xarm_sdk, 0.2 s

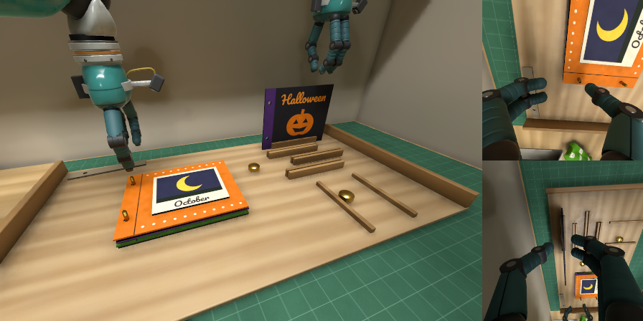R 622 -372 207, -1 0 -100, -100 -2 1, 26, tips 0 -22 145, 12 21 146, -12 21 146. L 564 63 77, 0 -1 -100, -100 -5 0, 55, tips 0 43 143, 12 -30 131, -12 -29 131. Base. Head -19 30. Camera 193 -29 245, 82 -28 -50, -32 -95 0
right.set_servo_cartesian([621.9, -371.9, 206.8, 179.3, 0.1, -88.9])
right.set_gripper_position(174)
right.move_thumb(0.0, -22.2, 145.4)
right.move_index(11.5, 20.7, 146.5)
right.move_middle(-11.5, 20.7, 146.5)
left.set_servo_cartesian([564.2, 62.7, 76.7, 179.7, -0.4, -86.9])
left.set_gripper_position(374)
left.move_thumb(0.0, 43.1, 143.0)
left.move_index(11.5, -29.5, 131.4)
left.move_middle(-11.5, -29.5, 131.4)
base.move(0.0, 0.0, 0.0)
head.move(-18.6, 30.1)

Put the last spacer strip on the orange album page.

right.set_servo_cartesian([621.7, -371.7, 206.6, 179.3, 0.1, -88.9])
right.set_gripper_position(176)
right.move_thumb(0.0, -22.1, 145.4)
right.move_index(11.5, 21.3, 146.6)
right.move_middle(-11.5, 20.1, 146.7)
left.set_servo_cartesian([580.4, 76.3, 75.7, 179.8, -0.3, -86.6])
left.set_gripper_position(281)
left.move_thumb(0.0, 30.1, 129.0)
left.move_index(11.5, -24.5, 130.4)
left.move_middle(-11.5, -25.5, 130.4)
base.move(0.1, 0.0, 0.0)
